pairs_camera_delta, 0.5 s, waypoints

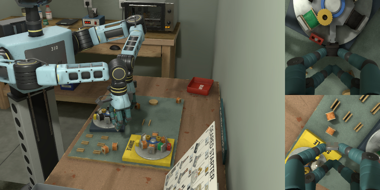R -84 108 1119, 1 89 46, -48 -40 78, 18, tips 19 -17 130, 19 17 130, -19 5 130, -19 -4 131. L -71 56 1335, 1 89 46, -47 -41 78, 16, tips 19 16 129, 19 -17 131, -19 -5 130, -19 5 130. Base. Camera 733, -1 -89 -46

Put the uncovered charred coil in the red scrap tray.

R: position x=+0 y=+0 z=+0 grip=-15 thumb thumb_x=+0 thumb_y=+28 thumb_z=-14 index index_x=+0 index_y=-44 index_z=-34 middle middle_x=+0 middle_y=-38 middle_z=-36 ring ring_x=+0 ring_y=+41 ring_z=-38 | L: position x=+22 y=-52 z=-7 rotation rx=-0.6 ry=-4.5 rz=-2.3 grip=-15 thumb thumb_x=+0 thumb_y=-28 thumb_z=-16 index index_x=+0 index_y=+44 index_z=-33 middle middle_x=+0 middle_y=+38 middle_z=-34 ring ring_x=+0 ring_y=-38 ring_z=-34 | base forward=+0 left=+0 turn_left=+0.0
